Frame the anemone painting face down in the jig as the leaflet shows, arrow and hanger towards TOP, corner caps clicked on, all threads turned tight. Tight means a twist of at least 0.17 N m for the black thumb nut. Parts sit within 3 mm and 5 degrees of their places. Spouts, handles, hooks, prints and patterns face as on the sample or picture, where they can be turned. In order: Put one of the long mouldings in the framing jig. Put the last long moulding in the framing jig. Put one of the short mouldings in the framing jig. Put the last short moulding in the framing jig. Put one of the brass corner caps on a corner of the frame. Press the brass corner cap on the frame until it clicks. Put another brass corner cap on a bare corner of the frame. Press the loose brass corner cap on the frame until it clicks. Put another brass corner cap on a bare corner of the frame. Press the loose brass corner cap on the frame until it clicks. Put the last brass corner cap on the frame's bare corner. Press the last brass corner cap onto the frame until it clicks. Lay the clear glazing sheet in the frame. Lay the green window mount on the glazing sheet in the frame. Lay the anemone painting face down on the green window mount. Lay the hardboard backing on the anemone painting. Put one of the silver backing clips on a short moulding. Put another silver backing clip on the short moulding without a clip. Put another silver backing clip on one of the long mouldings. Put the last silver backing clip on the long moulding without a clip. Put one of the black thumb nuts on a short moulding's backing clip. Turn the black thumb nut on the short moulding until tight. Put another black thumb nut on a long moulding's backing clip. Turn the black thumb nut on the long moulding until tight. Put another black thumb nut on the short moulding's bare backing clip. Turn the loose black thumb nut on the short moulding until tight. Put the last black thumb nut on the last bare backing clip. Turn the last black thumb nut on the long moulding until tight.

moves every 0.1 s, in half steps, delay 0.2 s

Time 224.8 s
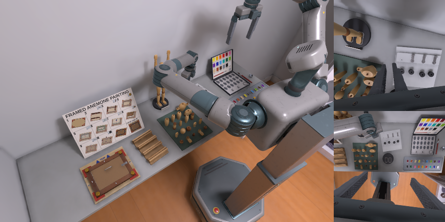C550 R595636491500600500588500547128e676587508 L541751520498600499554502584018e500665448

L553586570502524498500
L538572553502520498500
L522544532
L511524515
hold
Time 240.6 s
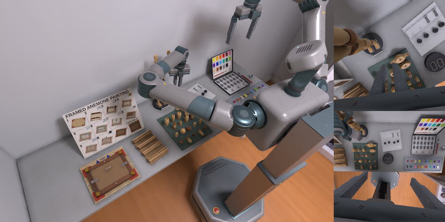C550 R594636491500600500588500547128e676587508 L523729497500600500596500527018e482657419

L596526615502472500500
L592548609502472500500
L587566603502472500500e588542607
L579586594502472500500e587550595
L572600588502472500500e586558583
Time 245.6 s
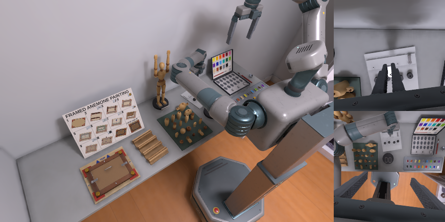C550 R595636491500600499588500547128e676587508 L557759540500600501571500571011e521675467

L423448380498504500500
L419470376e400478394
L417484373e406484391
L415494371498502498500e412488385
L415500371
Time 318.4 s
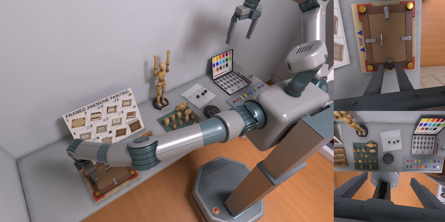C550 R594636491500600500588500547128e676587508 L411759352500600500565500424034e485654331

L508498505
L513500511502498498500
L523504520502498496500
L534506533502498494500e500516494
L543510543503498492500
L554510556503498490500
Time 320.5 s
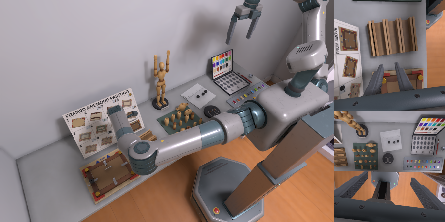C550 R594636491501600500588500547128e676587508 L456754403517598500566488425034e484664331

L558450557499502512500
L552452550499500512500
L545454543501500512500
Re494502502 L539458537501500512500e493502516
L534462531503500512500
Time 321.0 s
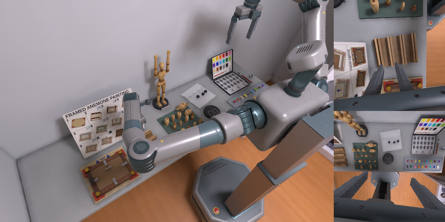C550 R594636491501600500588500547128e676587508 L468745416509600498565493424034e483666334

L528466524503500512500
L526468522
L521474516501500508500
L513484509
hold
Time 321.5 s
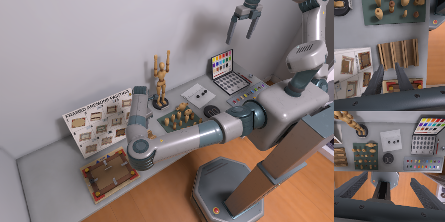C550 R594636491500600500588500547128e676587509 L473739421502600500566499425034e482666336

L504496500500500502500
hold
hold
hold
hold
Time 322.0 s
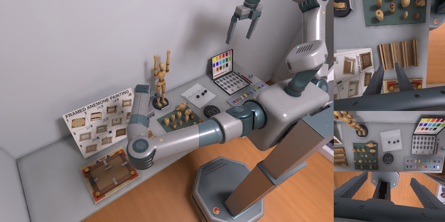C550 R594636491500600500588500547128e676587509 L474738422500600500566500425034e482666337

hold
L502498500
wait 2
L517500517500494500500
L535504537500488500500
L561508563500480500500
L580510582500474500500e473532588
L593512597500470500500e472536608
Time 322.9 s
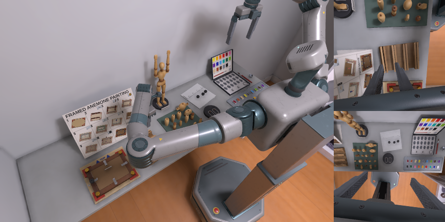C550 R594636491500600500588500547128e676587509 L476738425500600500568500427034e481667339

L599512604500468500500e473534618
L600512606500466500500
L602512606500466500503
L604512606500466500500
L604512606502466500500
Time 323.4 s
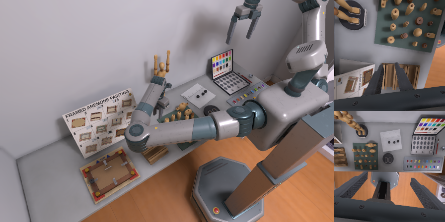C550 R594636491501600500588500547128e676587508 L493741444500600500582500442036e476674359

L602512606502466500500
L602512606502466500500
L602512606500466500500
L604512608500466500500
L604512608502466500500
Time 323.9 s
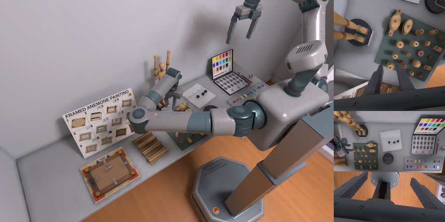C550 R594636491500600500588500547128e676587508 L513744465500600500593500463037e475682386

L604512606502466500500e549526642
L602512606502466500500
L602512606502466500500
L602514606502466500500
L602514606502466500500
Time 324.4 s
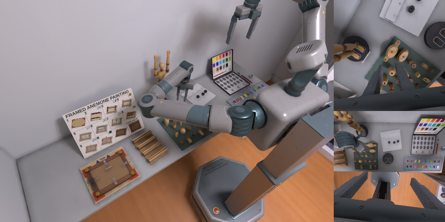C550 R594636491500600500588500547128e676587508 L532747486500600500599500485037e483688415

L602518606500466500500
L602524604500466500500
L597540600502466500500
L591558593502466500500e592534589
L582574584502466500500e587540573
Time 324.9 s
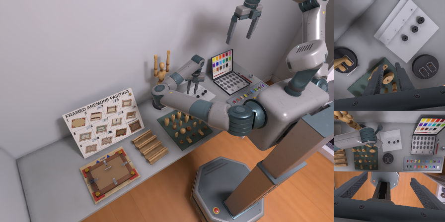C550 R595636491500600500588500547128e676587508 L551751508500600499600500508037e498693440

L573584576502468500500e584544560
L558578560504472500500e571542543
L543566543504478500500
L526540526
L513522511502494500500
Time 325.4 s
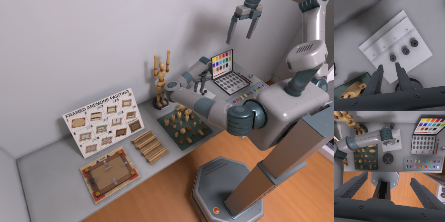C550 R595636491500600500588500547128e676587508 L566765523500600499596500529037e515700455

hold
L500500500
hold
hold
hold
hold
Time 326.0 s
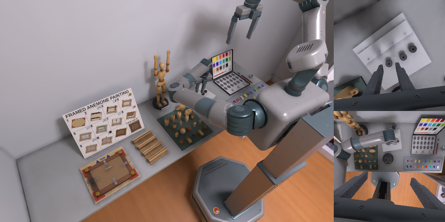C550 R595636491500600500588500547128e676587508 L568769526500600500594500533037e519703457

L498498498
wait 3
L500520498
L500542498
L500556498
L500552498
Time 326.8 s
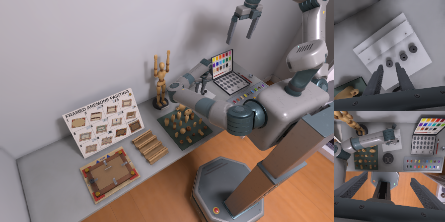C550 R595636491500600500588500547128e676587508 L568771526500600500594500533037e519703456

L502534498
hold
hold
hold
L500500498500500500464
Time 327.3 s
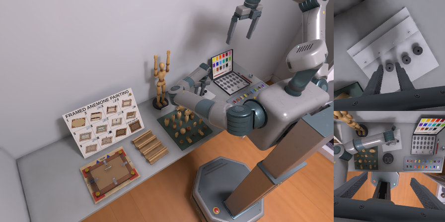C550 R595636491500600500588500547128e676587508 L568779526500600500594500533037e520707455

hold
hold
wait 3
L500474498
L498446496500498500500
L491414485500490500500
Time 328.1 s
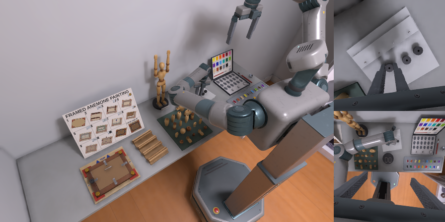C550 R595636491500600500588500547128e676587508 L568779526500600500594500533023e520708455

L478394468500478500500e459456489
L466388449500466500500e444454476
L455390436500456500500
L447400426498450500500
L442410419498448500500e424446446
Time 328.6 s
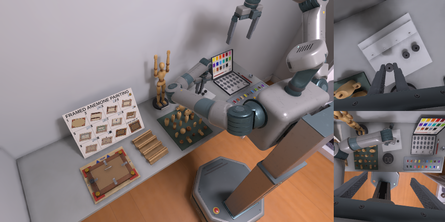C550 R595636491500600499588500547128e676587508 L565764522500600501591500542023e515702454

L438424413498446500500e422448438
L435436407498446500500e421454428
L431454401498446500500e420456416
L428468394498446500500e421458406
L424482392498446500500e424468394
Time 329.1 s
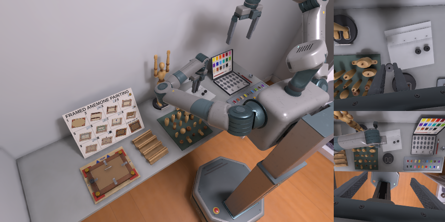C550 R595636491500600499588500547128e676587508 L554747507500600501572500570023e500693443

L422490388498446498500e430482384
L420496386498446498500e435490375
L420498386498446500500
L420500386498446500500
L420498386498448500500
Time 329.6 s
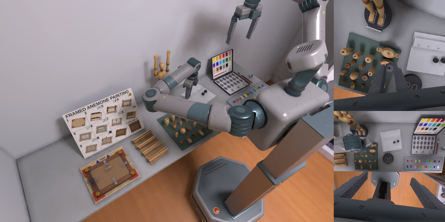C550 R595636491500600499588500547128e676587508 L540743486500600501542499591023e485687422

L420498386500448500500
L420498386500448500500
L422498388500446500500
L422498388498446500500
L422498388498446500500
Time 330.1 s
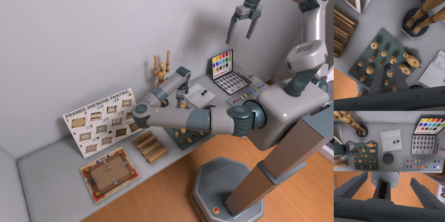C550 R594636491500600499588500547128e676587508 L524743464500600501507499600023e477685394

L422498388498446500500
L420498388498446502500
L420498386498448502500
L420496388500448502500
L422496388500448502500
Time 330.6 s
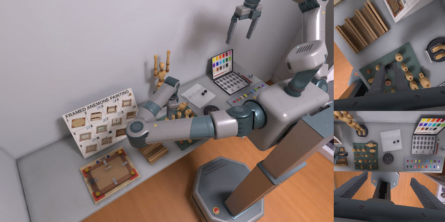C550 R594636491500600499588500547128e676587508 L508744442501600500471500596023e475678364

L422496388500446500500
L422498386500446500500
L420498386500446500500
L420498386500446502500
L420496388500446502500
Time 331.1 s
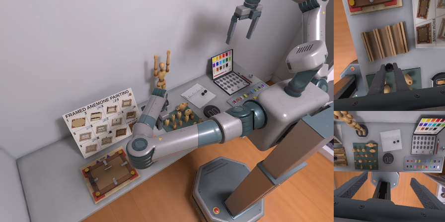C550 R594636491500600500588500547128e676587509 L492744420500600500439500579023e482667336

L420496388500448502500
L420496388500448502500e554450424
L420498388500448500500e551458434
L420498388500446500500e549466439
L420498388500446500500
